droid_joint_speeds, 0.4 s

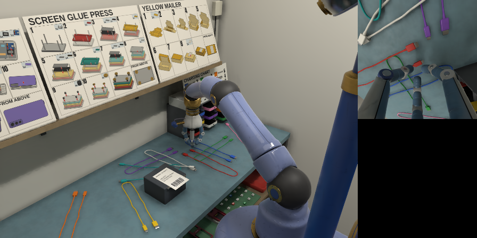R joints 18 56 -15 61 13 67 22, 593 -263 47, -4 0 -100, 57 -82 -3, 20, tips 0 -18 147, 16 9 147, -16 9 147. Torso joints 460. Base. Camera -129 665 759, 59 -67 -45, -75 -66 0

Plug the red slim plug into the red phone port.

[0.00, 0.08, 0.01, 0.05, 0.02, -0.12, 0.02, 0.86, 0.000, 0.000, 0.000, 0.000, 0.000, 0.000, 0.000, 0.000, 0.000, 0.000, 0.000, 0.000, 0.000]
